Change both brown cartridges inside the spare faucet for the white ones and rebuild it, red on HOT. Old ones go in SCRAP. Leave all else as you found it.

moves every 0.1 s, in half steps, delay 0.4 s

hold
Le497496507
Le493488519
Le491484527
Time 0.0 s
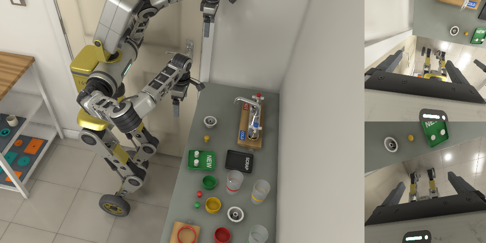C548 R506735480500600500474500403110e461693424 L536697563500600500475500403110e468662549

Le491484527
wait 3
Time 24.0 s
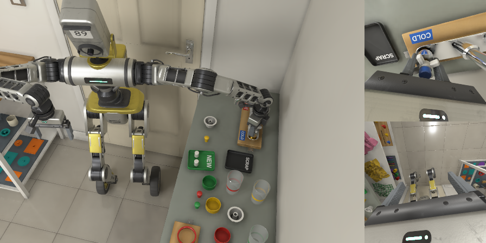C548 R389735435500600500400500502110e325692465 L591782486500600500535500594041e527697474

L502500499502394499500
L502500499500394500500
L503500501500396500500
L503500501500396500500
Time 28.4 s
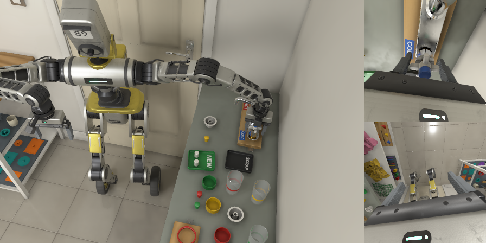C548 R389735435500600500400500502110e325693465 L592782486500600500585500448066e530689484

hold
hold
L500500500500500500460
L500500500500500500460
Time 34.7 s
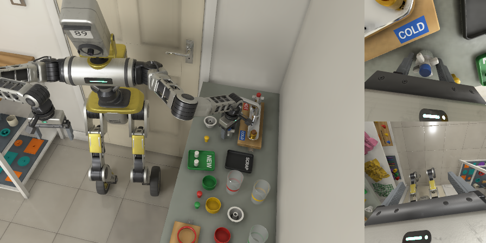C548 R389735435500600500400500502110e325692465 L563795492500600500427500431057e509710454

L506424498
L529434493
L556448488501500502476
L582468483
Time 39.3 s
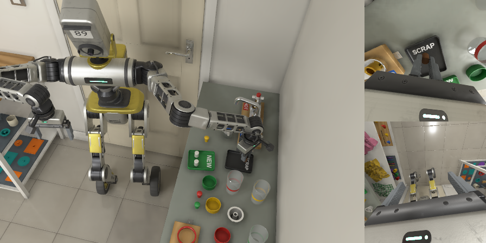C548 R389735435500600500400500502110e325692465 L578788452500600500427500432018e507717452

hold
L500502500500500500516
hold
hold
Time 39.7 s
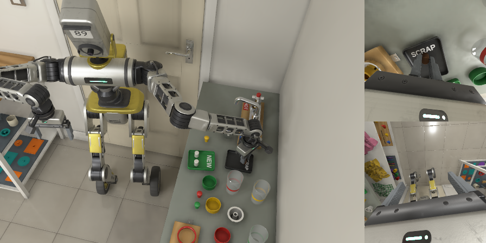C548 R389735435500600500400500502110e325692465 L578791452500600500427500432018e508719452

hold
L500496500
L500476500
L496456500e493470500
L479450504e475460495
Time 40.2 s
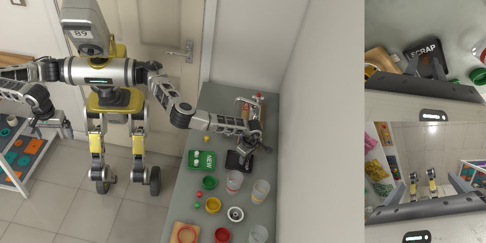C548 R389735435500600500400500502110e325692465 L578791452500600500427500432034e508719452

L455456507
L428468510
L409478513
L403486515
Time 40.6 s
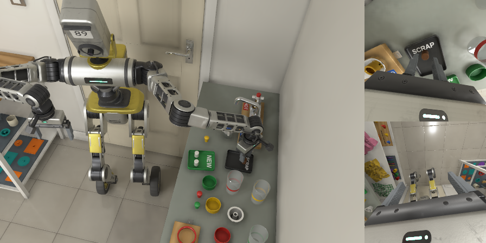C548 R389735435500600500400500502110e325693465 L576784452500600500427500432034e505713451

L400492514
L398496515
L398496515
L402498513
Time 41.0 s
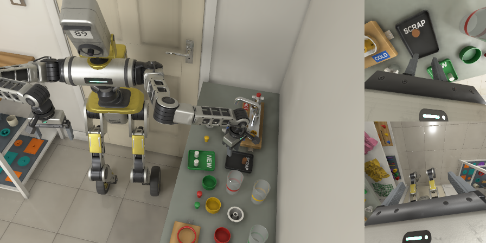C548 R389735435500600500400500502110e325693465 L558778455501600500427500432034e488707447

L409502513e415488512
L431510511
L455516507
L479512504
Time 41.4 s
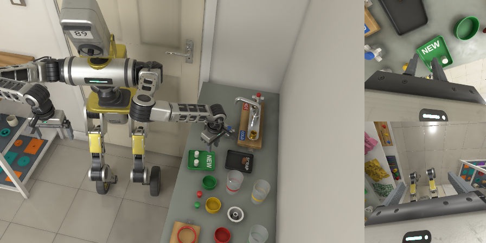C548 R389735435500600500400500502110e325693465 L536777458501600500427500432034e466704447

L496504500
hold
hold
hold
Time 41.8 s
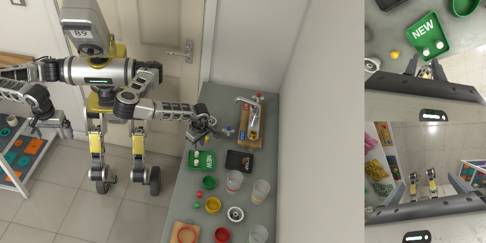C548 R389735435500600500400500502110e325692465 L525779460500600500427500432034e456704449

L501520497
L501540494
L501544494
L502536496
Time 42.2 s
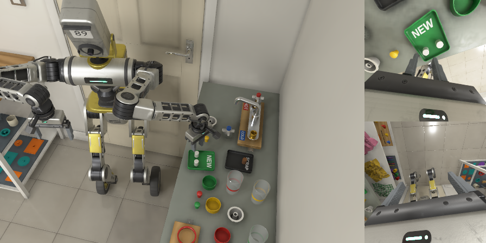C548 R389735435500600500400500502110e325692465 L525780460500600500427500432034e457704448

L502528499
L500522500
L498512501
hold
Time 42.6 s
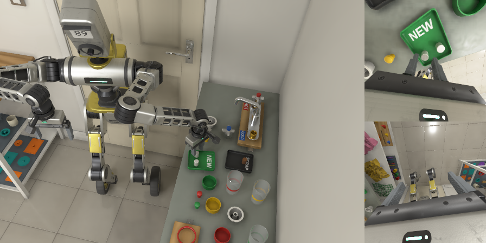C548 R389735435500600500400500502110e325692465 L525789459500600500427500432034e458709447

L500500500
hold
hold
L500500500500500500466
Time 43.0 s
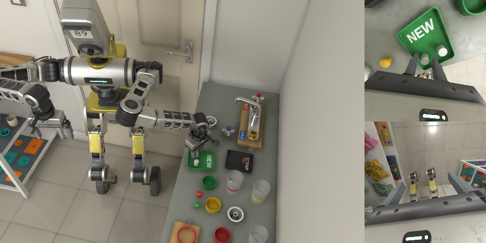C548 R389735435500600500400500502110e325692465 L525791459500600500427500432034e459711446

hold
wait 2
L500486500
L501464502
L514450507
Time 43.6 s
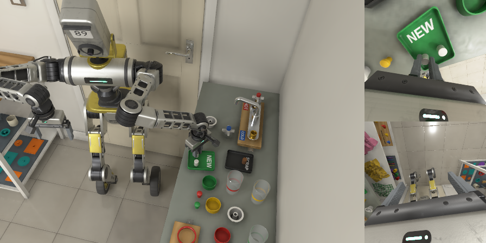C548 R389735435500600500400500502110e325692465 L525791459500600500427500432018e459711446

L539450516
L566460525500502500500e567472497
L586474535500504500500
L597484540500504500500
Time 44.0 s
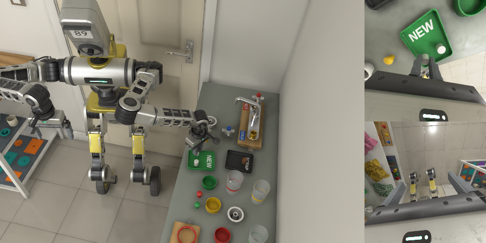C548 R389735435500600500400500502110e325692465 L527783460500600500427500432018e459707447

L600488541500504500500
L601490542500504500500
L602492541499504498500
L601492540501504497500
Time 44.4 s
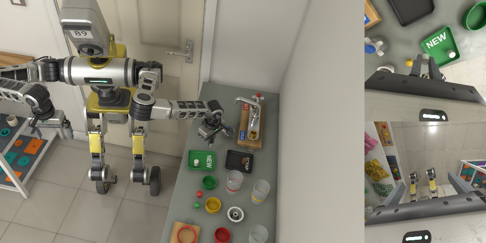C548 R389735435500600500400500502110e325692465 L544778467500600500425500433018e478703447

L600492541
L600492541500502500500
L599494539499504498500
L583502533499504498500
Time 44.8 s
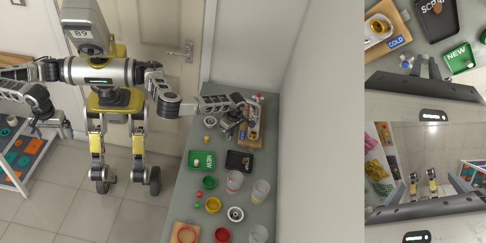C548 R389735435500600500400500502110e325692465 L569775477500600500423500436018e501705451

L557512523
L532512513
L512506504
hold
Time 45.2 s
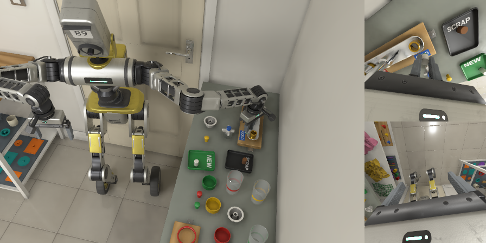C548 R389735435500600500400500502110e325692465 L587775484499600500422499438018e520708462

hold
L500516500
L500530500
L502532499
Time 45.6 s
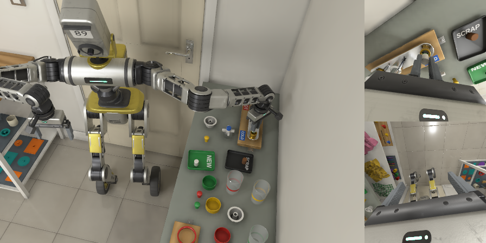C548 R389735435500600500400500502110e325692465 L591777486500600500422500438018e524709464

L498530501
L498516501
hold
hold
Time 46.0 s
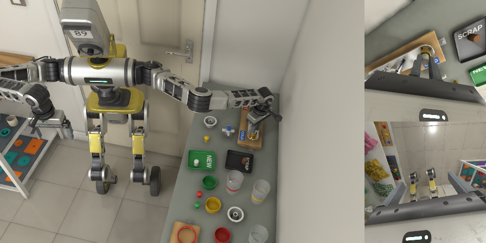C548 R389735435500600500400500502110e325692465 L592782486500600500422500438018e524711464

L498502501500502500516
hold
hold
hold
L500496500
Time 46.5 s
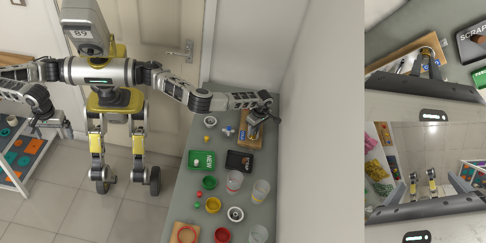C548 R389735435500600500400500502110e325692465 L591783486500600500421500438030e524712464

L500478500
L496460500500500500524
L479456504
L460462509e468466483
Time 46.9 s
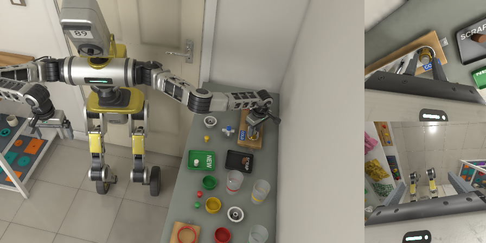C548 R389735435500600500400500502110e325692465 L591783486500600500421500439034e524712464

L435474513
L416488518
L409500518
L414508517
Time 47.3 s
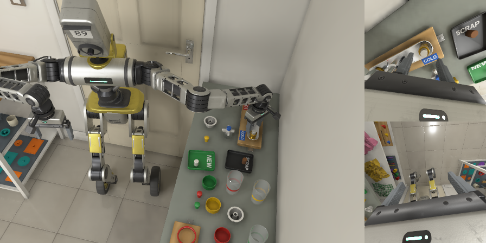C548 R389735435500600500400500502110e325692465 L585774487501600499421500439058e520707462

L438516514
L460520509
L482514505
hold
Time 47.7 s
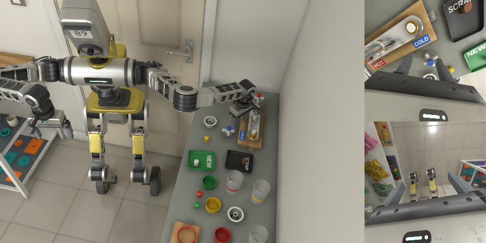C548 R389735435500600500400500502110e325692465 L568774491501600499421500439058e507702455

hold
hold
hold
L502520499501496502500
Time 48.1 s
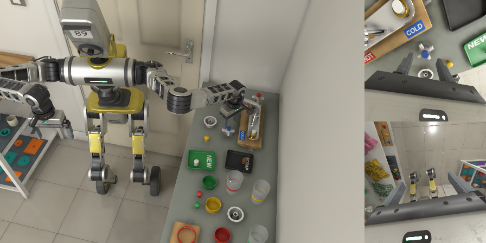C548 R389735435500600500400500502110e325692465 L563776492500600500421500439058e505702454

L502542499501494502500
L503554501500496500500
L500558500
L500548500
L500536500
L500526500
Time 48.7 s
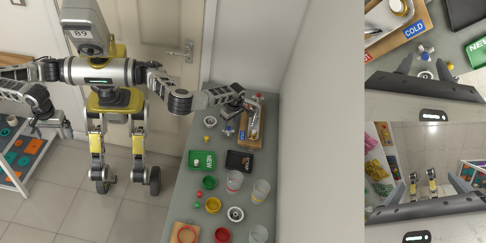C548 R389735435500600500400500502110e325692465 L563782492499600500423500437058e507705454

L500522500
L500512500
hold
hold
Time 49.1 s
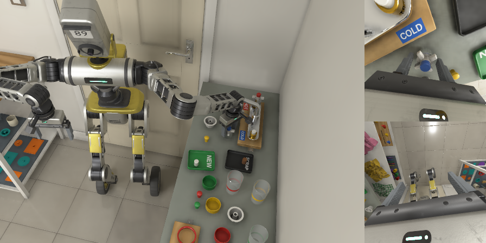C548 R389735435500600500400500502110e325692465 L563792492500600500423500436058e509709454

hold
hold
L500500500500500500460
L500500500500500500460
L500500500500500500460
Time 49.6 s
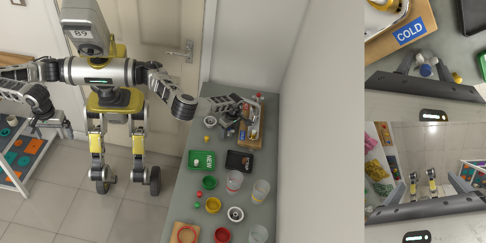C548 R389735435500600500400500502110e325692465 L563794492500600500423500436058e509710454

hold
L500488500
L500468500
L511450498500498500500
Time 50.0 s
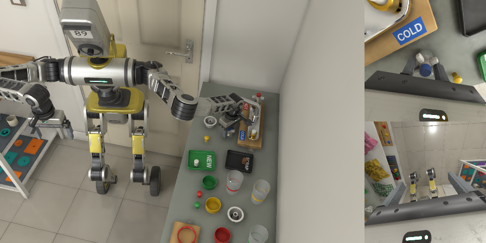C548 R389735435500600500400500502110e325692465 L563794492500600500423500436041e509710454

L529438493
L552438488500496500500
L574446486500496500500
L586460483500496500500
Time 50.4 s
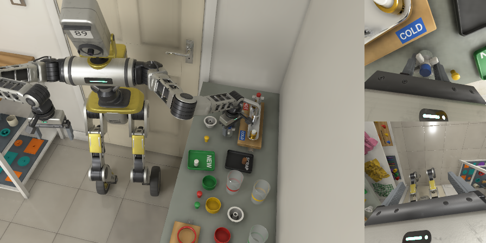C548 R389735435500600500400500502110e325692465 L564788492500600500423500436041e508708454

L588472482500496500500
L576486485499496498500
L555500489
L529508493499498498500
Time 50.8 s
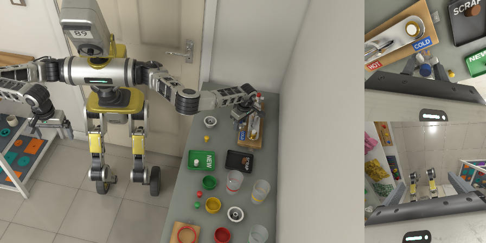C548 R389735435500600500400500502110e325692465 L581776488499600500425500434041e515706459

L511506498
hold
hold
L500512500
